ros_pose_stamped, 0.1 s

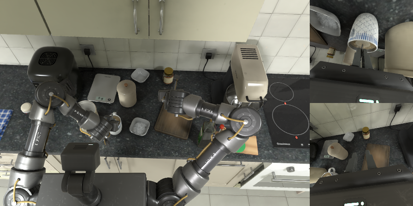R 559 -279 314, 76 4 -64, 6 -100 0, 26. L 499 13 121, 67 -12 -74, 17 99 0, 6. Base. Camera -113 -193 1223, 55 -2 -84, -1 -100 2
right_pose: {position: {x: 0.5591, y: -0.2786, z: 0.3144}, orientation: {x: -0.906, y: -0.026, z: -0.421, w: 0.012}}
right_gripper: {position: 0.0255}
left_pose: {position: {x: 0.4988, y: 0.0126, z: 0.1206}, orientation: {x: 0.079, y: 0.928, z: -0.032, w: 0.362}}
left_gripper: {position: 0.0063}
base: {forward: 0.0000, left: 0.0000, turn_left: 0.000}

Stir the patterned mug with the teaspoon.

right_pose: {position: {x: 0.5591, y: -0.2787, z: 0.3144}, orientation: {x: -0.906, y: -0.026, z: -0.421, w: 0.012}}
left_pose: {position: {x: 0.4988, y: 0.0125, z: 0.1206}, orientation: {x: 0.079, y: 0.928, z: -0.032, w: 0.362}}
left_gripper: {position: 0.0064}
